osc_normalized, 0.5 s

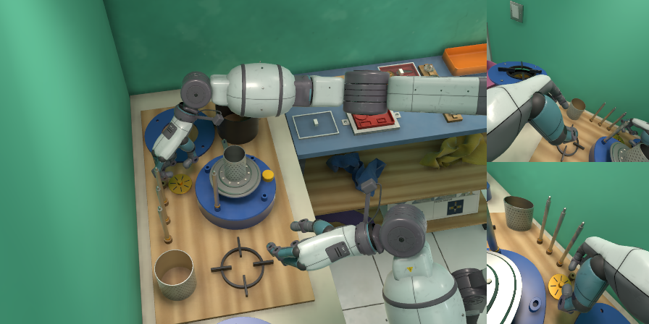R 991 -346 876, -7 13 -99, 85 53 1, 21, tips 24 28 134, 26 83 135, 9 55 92. L 735 -14 1078, 49 -59 -65, -77 -64 0, 31, tips 21 -23 153, 22 -94 155, 9 -55 93. Base. Camera 852 490 2049, -3 -59 -81, -100 7 -1

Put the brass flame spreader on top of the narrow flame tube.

[0.004, 0.015, -0.060, -0.001, 0.017, 0.002, 0.71, -0.002, 0.026, 0.000, 0.001, 0.004, -0.001, 0.000, 0.000, 0.007, 0.000, 0.000, 0.000, 0.000, 0.000, 0.000, 0.48, 0.000, 0.000, 0.000, 0.000, 0.000, 0.000, 0.000, 0.000, 0.000, 0.000, 0.000, 0.000]
